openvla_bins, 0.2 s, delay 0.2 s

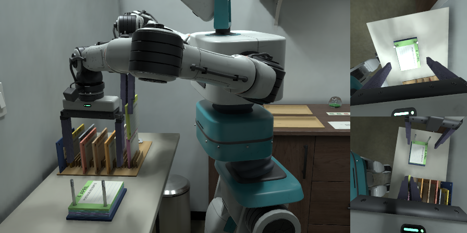R -142 -19 1088, 0 100 -6, -99 1 13, 5. L -207 110 942, -1 95 31, -99 -5 14, 122. Base. Camera 505, -3 -96 -29

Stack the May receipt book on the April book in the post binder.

98 131 97 121 153 115 0 134 105 120 141 140 158 243 128 128 128
